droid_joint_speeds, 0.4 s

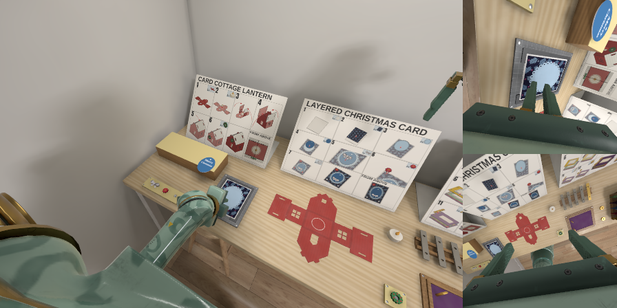R joints 90 -17 42 44 55 164 100, 604 -216 418, 0 0 -100, -17 -99 0, 110. L joints -11 6 -6 115 19 -74 120, 406 235 50, 62 0 -79, 79 0 62, 14. Torso joints 440. Base. Head 29 46. Camera 106 39 659, 61 33 -72, 48 -88 0

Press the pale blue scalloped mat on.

[0.00, -0.01, 0.01, 0.02, -0.02, 0.00, -0.01, 0.00, 0.33, -0.09, 0.05, -0.32, 0.24, -0.49, 0.05, 1.00, 0.001, 0.000, 0.000, 0.000, 0.00, 0.00]
